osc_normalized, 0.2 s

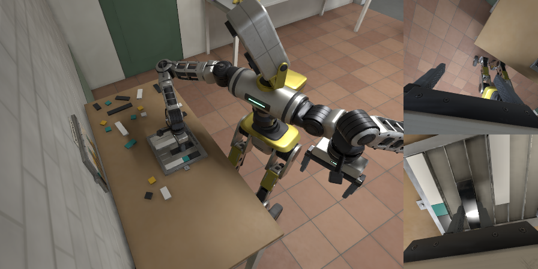R 324 -258 30, 0 1 -100, -31 -95 0, 29. L 301 349 377, 0 0 -100, 0 -100 0, 110. Base. Camera 757 368 975, -44 -48 -75, -69 72 -5

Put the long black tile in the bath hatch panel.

[0.000, 0.000, -0.018, 0.000, 0.000, 0.000, 0.65, 0.000, 0.000, 0.000, 0.000, 0.000, 0.000, -1.00, 0.000, 0.000, 0.000]
